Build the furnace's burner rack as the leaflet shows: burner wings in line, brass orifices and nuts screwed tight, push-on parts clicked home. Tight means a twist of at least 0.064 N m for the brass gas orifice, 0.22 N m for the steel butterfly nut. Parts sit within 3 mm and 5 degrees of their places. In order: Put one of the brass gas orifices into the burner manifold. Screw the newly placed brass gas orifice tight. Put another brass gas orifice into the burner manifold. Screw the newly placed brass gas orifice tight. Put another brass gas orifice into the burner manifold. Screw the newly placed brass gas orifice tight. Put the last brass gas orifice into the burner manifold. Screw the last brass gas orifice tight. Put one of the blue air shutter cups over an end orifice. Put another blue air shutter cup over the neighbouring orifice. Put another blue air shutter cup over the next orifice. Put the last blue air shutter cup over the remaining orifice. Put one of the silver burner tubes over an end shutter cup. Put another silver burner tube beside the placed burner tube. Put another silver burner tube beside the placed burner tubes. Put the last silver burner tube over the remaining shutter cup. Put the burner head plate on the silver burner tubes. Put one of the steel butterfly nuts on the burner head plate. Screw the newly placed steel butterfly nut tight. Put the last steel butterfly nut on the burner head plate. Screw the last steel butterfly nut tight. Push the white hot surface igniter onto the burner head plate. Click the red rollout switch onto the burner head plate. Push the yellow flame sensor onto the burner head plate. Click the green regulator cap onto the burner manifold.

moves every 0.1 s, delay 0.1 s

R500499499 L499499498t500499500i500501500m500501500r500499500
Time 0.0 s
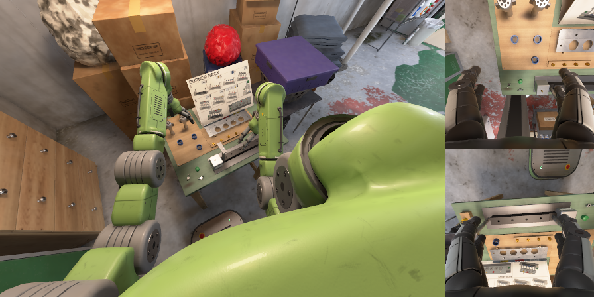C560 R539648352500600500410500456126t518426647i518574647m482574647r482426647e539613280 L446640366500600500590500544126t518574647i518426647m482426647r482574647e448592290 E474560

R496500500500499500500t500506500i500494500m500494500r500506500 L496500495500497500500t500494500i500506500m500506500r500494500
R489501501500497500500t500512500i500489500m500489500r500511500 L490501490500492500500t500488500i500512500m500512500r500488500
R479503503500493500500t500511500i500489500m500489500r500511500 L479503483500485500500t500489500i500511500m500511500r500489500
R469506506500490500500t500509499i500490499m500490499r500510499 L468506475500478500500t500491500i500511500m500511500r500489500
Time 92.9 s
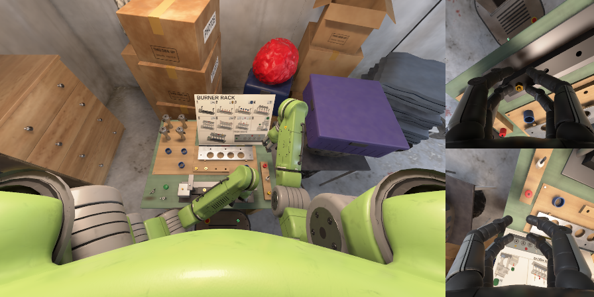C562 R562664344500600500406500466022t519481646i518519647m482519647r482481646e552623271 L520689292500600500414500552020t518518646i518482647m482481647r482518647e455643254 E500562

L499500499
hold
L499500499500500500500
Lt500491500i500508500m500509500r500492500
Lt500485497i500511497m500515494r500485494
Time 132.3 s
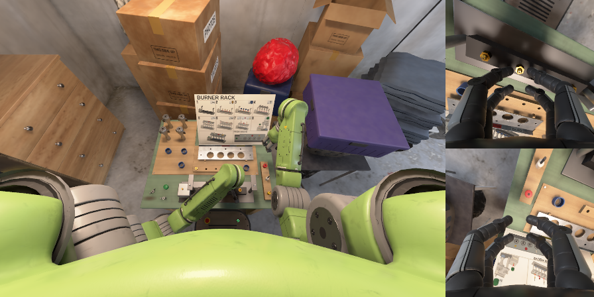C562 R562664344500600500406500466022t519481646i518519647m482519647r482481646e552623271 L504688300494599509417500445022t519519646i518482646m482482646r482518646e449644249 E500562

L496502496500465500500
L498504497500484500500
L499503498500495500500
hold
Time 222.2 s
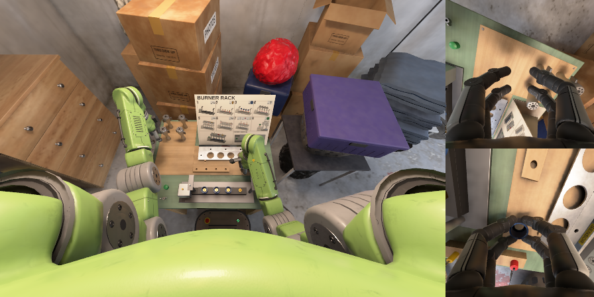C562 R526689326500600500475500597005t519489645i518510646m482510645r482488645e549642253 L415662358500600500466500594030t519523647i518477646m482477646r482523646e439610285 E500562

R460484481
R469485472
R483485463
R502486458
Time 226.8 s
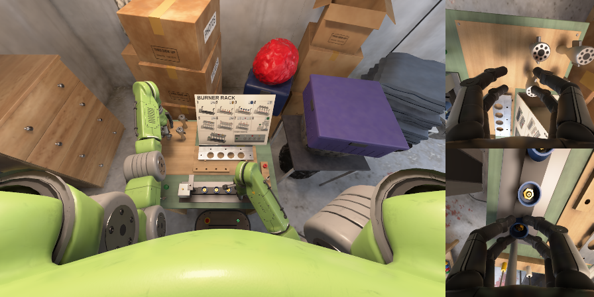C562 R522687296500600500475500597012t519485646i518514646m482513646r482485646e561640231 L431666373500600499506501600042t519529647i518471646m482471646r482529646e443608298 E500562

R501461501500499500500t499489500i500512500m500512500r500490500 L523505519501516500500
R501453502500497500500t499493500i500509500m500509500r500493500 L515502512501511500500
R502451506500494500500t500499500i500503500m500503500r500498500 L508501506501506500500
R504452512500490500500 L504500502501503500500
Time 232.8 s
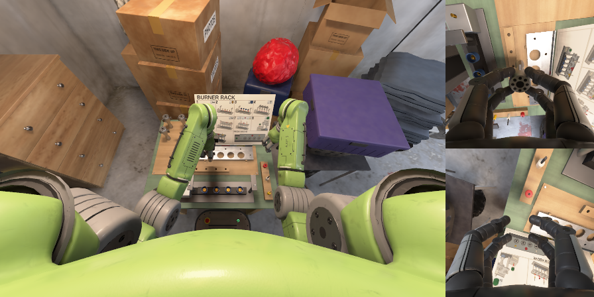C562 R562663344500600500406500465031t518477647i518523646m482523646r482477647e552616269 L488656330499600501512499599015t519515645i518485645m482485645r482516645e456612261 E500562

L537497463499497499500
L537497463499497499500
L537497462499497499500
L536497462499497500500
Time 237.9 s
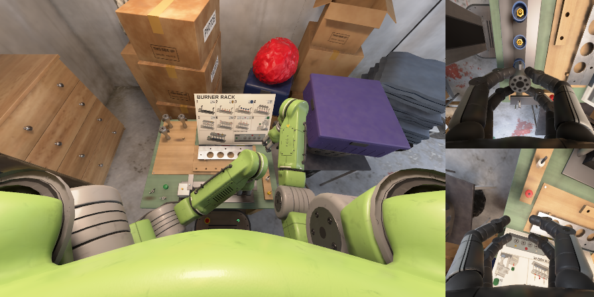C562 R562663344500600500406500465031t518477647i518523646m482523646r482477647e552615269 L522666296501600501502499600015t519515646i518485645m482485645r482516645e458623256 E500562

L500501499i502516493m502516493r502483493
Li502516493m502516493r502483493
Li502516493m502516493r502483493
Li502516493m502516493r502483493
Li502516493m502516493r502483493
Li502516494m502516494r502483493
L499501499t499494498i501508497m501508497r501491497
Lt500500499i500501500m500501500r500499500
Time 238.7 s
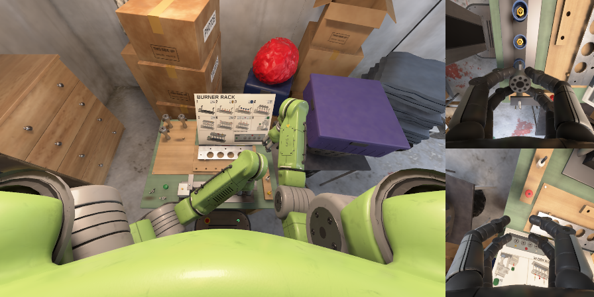C562 R562663345500600500406500465031t518477647i518523646m482523646r482477647e552615270 L522666296501600501502499600017t519516646i518484646m482483646r482517646e458623256 E500562

Lt500501500i500499500m500499500r500501500
Lt500502500i500499500m500499500r500502500
Lt500502500i500498500m500498500r500502500
Lt500503500i500498500m500498500r500502500
Lt500510500i500490500m500490500r500509500
Lt499510500i500489500m500489500r500511500
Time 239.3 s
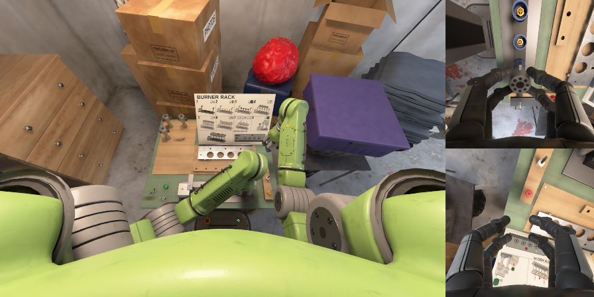C562 R562663344500600500406500465031t518477647i518523646m482523646r482477647e552615269 L522667296501600501502499600023t519520646i518481646m482481646r482520646e458623256 E500562

Lt499507501i500491501m500492501r500508501
Li500496501
hold
hold
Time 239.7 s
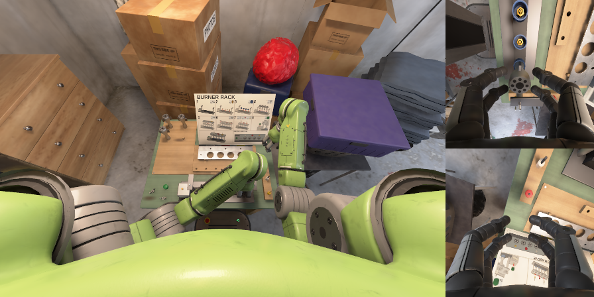C562 R562663344500600500406500465031t518477647i518523646m482523646r482477647e552615269 L522667296501600501502499600042t518529647i518471647m482471647r482529647e458623256 E500562

L500495499
L500487499
L494479503
L484472511
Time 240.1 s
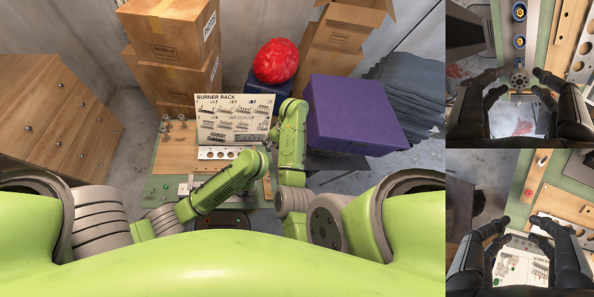C562 R562663344500600500406500465031t518477647i518523646m482523646r482477647e552615269 L521661297501600501502499600042t518529647i518471647m482471647r482529647e458620256 E500562

L473475519500499500500
L464487526
L459497531500498501500
L458503531
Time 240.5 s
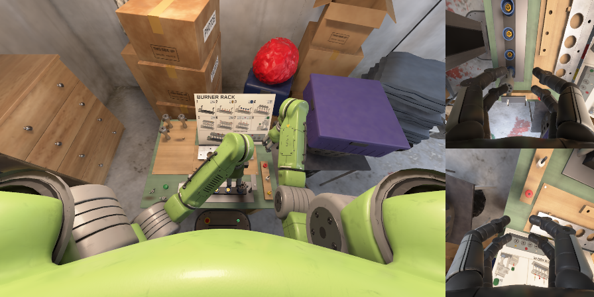C562 R562663345500600500406500465031t518477647i518523646m482523646r482477647e552615270 L507655308502600501500499600042t518529647i518471647m482471647r482529647e454615255 E500562

L458505531500498501500
L458505531
L458505532501498501500
L458506532501498501500
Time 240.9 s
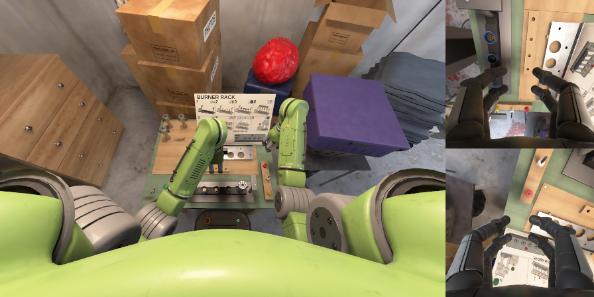C562 R562663344500600500406500465031t518477647i518523646m482523646r482477647e552615269 L489657322502600500497500600042t518529647i518471647m482471647r482529647e453615256 E500562

L458506531501498501500
L458506532501498501500
L458505532501498501500
L458505531
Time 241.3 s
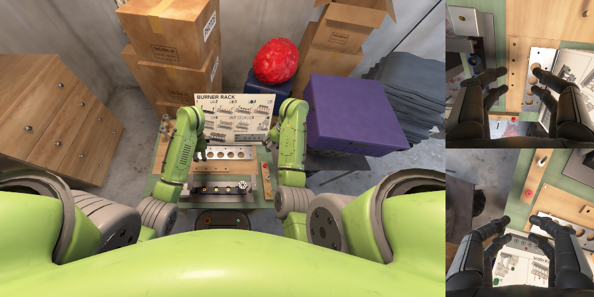C562 R562663344500600500406500465031t518477647i518523646m482523646r482477647e552615269 L471660336501600500494500600042t518529647i518471647m482471647r482529647e453615263 E500562

L458505531501498501500
L458505532
L458505532501498501500
L458505532
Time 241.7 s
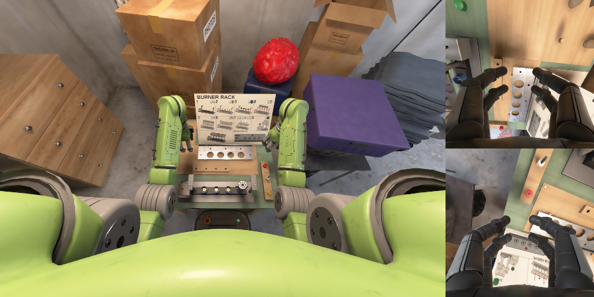C562 R562663344500600500406500465031t518477647i518523646m482523646r482477647e552615269 L452662350501600500492500600042t518529647i518471647m482471647r482529647e451614275 E500562

L458505532501498501500
L458505532501498501500
L458505532501498501500
L458504532501498501500
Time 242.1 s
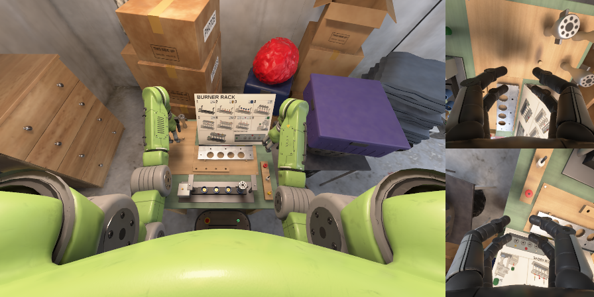C562 R562663344500600500406500465031t518477647i518523646m482523646r482477647e552615269 L434665364500600499489501599042t518529647i518471647m482471647r482529647e445612289 E500562

L459504531501498500500
L462504529
L468503524501499501500
L478501517
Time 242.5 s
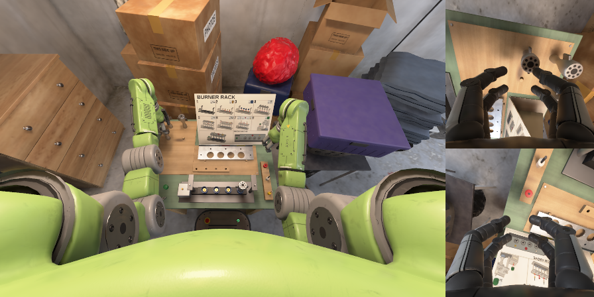C562 R562663344500600500406500465031t518477647i518523646m482523646r482477647e552615268 L418667377501600499487501599042t518529647i518471647m482471647r482529647e437607302 E500562

L486500510502499501500
L493500505
L496500502
hold
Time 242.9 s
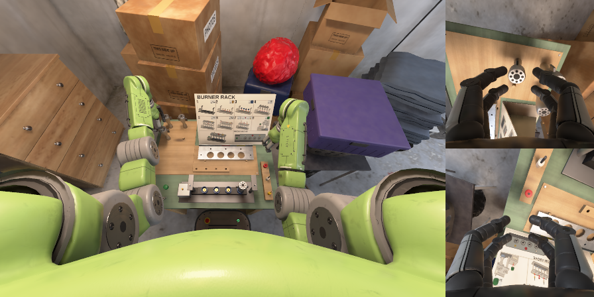C562 R562663344500600500406500465031t518477647i518523646m482523646r482477647e552615269 L414667380500600500486500599042t518529647i518471647m482471647r482529647e435606306 E500562

L500499500
hold
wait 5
L501498499
hold
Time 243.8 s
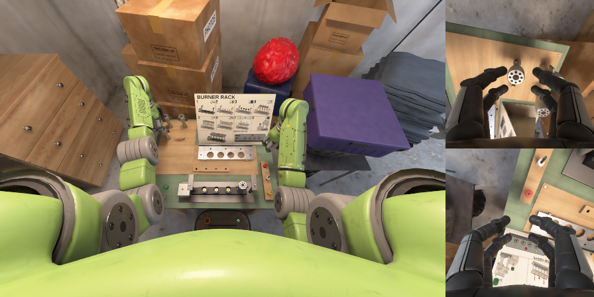C562 R562663344500600500406500465031t518477647i518523646m482523646r482477647e552615269 L414667380500600500486500599042t518529647i518471647m482471647r482529647e435606306 E500562

L501499499
hold
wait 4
L502506496
L504512493500501500500
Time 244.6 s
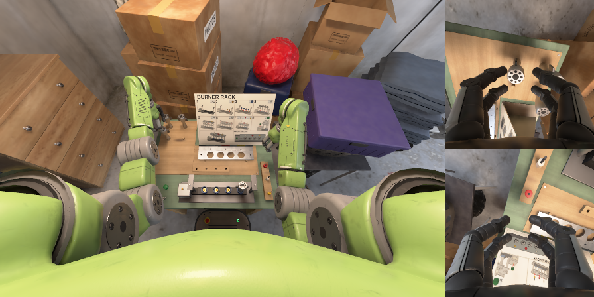C562 R562663344500600500406500465031t518477647i518523646m482523646r482477647e552615269 L414667380500600500486500599042t518529647i518471647m482471647r482529647e435607305 E500562

L504515493
L502514496
L501511498
L501506499
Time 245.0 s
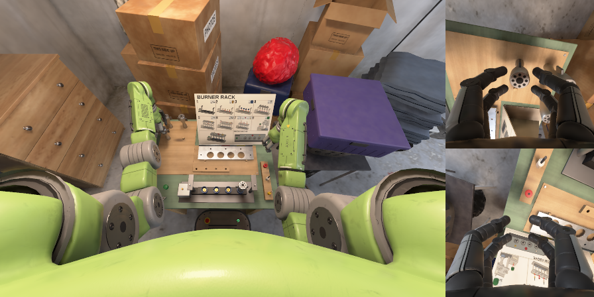C562 R562663344500600500406500465031t518477647i518523646m482523646r482477647e552615269 L415674379500600500487500599042t518529647i518471647m482471647r482529647e436610304 E500562

L500502499
hold
hold
hold
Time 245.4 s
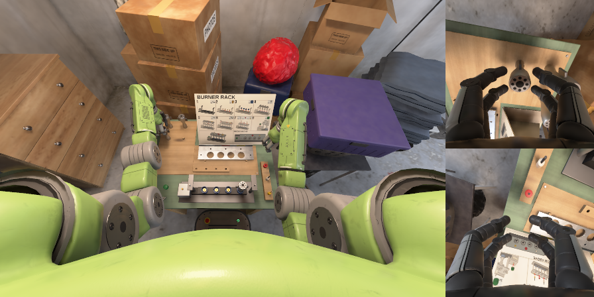C562 R562663344500600500406500465031t518477647i518523646m482523646r482477647e552615269 L415675379500600500487500599042t518529647i518471647m482471647r482529647e436610304 E500562

Lt500494500i500506500m500506500r500494500
Lt500488500i500511500m500512500r500488500
Lt500487500i500512500m500512500r500488500
Lt500495500i500506500m500505500r500494500
Lt500495498i500508498m500507498r500493498
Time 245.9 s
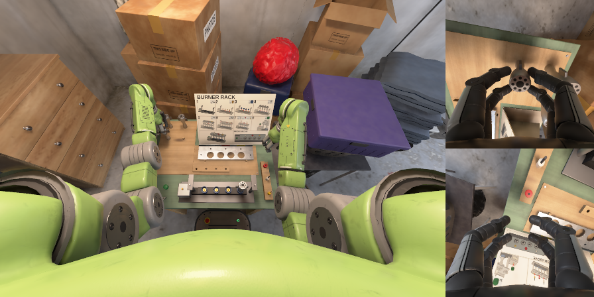C562 R562663344500600500406500465031t518477647i518523646m482523646r482477647e552615269 L415675378500600500487500599020t518517647i518481647m482481647r482519647e436610304 E500562

Lt500491496i500513495m500514494r500487495
Lt500486494i500519492m500521491r500480492
Lm500519492r500482492
L501494499i500516493
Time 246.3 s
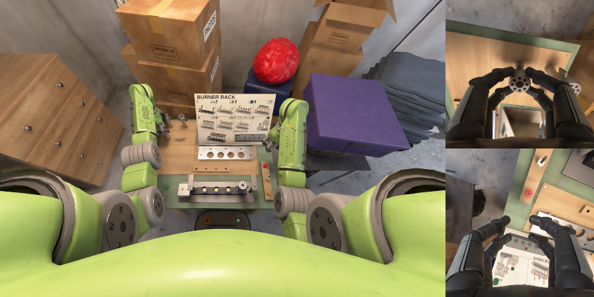C562 R562663344500600500406500465031t518477647i518523646m482523646r482477647e552615269 L415675378500600500487500599015t519515646i518485646m482484646r482516646e436610304 E500562

L501486499
L504476495500501500500r500483493
L511466489
L522467480
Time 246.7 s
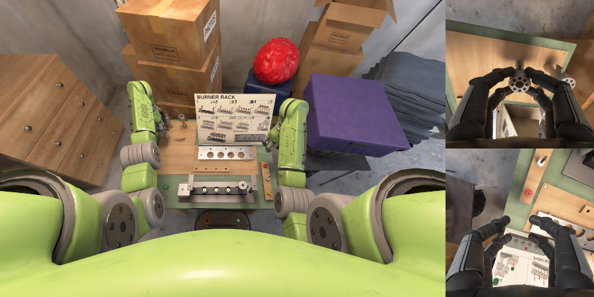C562 R562663344500600500406500465031t518477647i518523646m482523646r482477647e552615268 L416668377500600500488500599014t519515646i518485646m482484646r482516646e437608301 E500562

L532476471499501500500
L538486465499502500500
L541492464499502500500
L541496464
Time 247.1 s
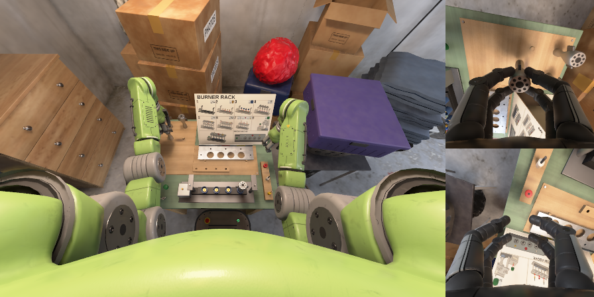C562 R562663344500600500406500465031t518477647i518523646m482523646r482477647e552615269 L430659365500600501489499599014t519515646i518485646m482484646r482516646e445611287 E500562

L540497464499502499500
L540497463499502499500
L541497463
L541497463499502500500
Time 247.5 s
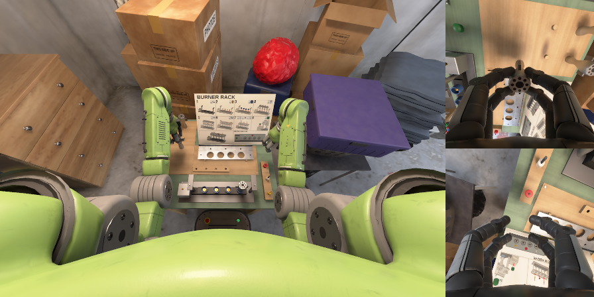C562 R562663344500600500406500465031t518477647i518523646m482523646r482477647e552615269 L447657349500600501492499600014t519515646i518485646m482484646r482516646e450613272 E500562

L541497463
L540497463499502499500
L540497463
L540497463499502499500
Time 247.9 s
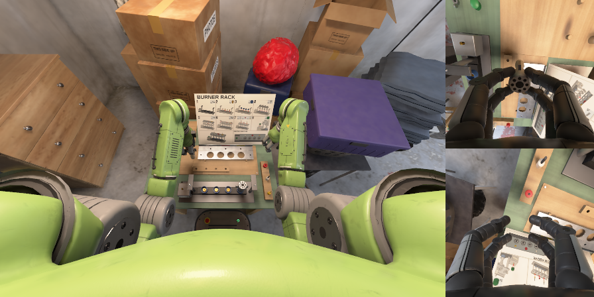C562 R562663344500600500406500465031t518477647i518523646m482523646r482477647e552615269 L465656334499600501494498600014t519515646i518485646m482484646r482516646e452614258 E500562

L540497463
L540497463498501500500
L540498463499502500500
Re500499500 L540497464499502499500e496506492
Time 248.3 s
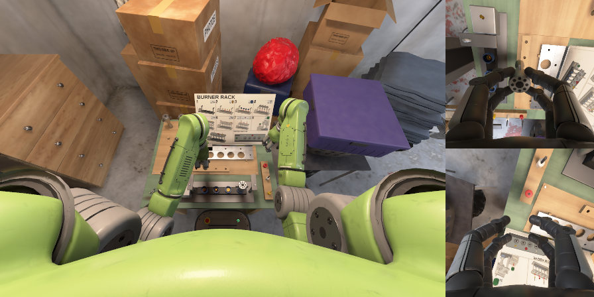C562 R562663344500600500406500465031t518477647i518523646m482523646r482477647e552615269 L482655318499600501496499600014t519515646i518485646m482484646r482516646e450615251 E500562

L540497463
L539499464499501499500
L537501465499502499500
L530504471
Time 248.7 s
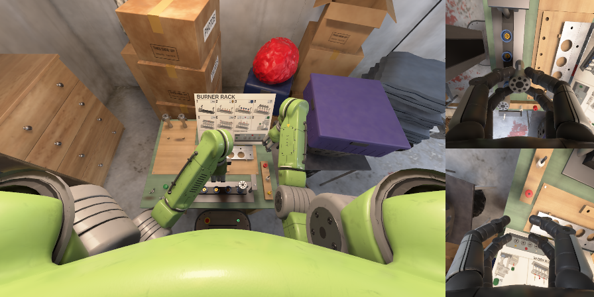C562 R562662345500600500406500465031t518477647i518523646m482523646r482477647e552615269 L499654303499600501499499600014t519515646i518485646m482484646r482516646e450617250 E500562

L520508481e501504501
Re500499500 L511510489e500503500
L504508495500501499500e499501499
L501504498e499501499
